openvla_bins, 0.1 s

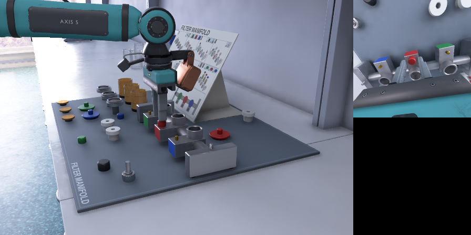R -44 -10 880, 2 94 35, -39 -31 87, 31. Base. Camera 391, -2 -94 -35

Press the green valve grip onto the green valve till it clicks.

112 127 129 128 128 128 84 128 128 128
